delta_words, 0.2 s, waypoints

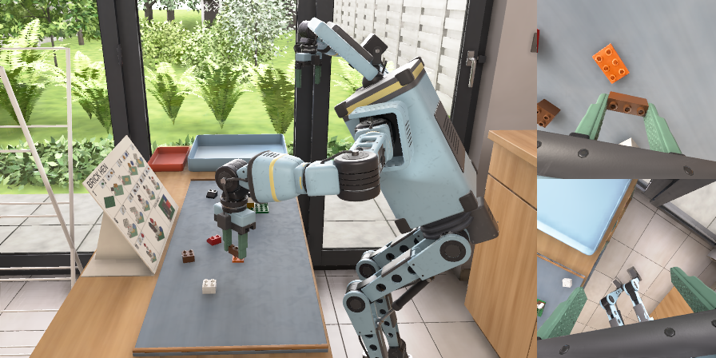R 164 335 1953, 0 100 0, 70 0 71, 110. L -88 622 1081, -1 100 0, 71 0 -71, 47. Base. Camera 1446, 0 36 93, 100 0 0

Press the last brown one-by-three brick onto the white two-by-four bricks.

R right 0 L right 4 up 18 away 49 ccw 7 close 9 B500500500
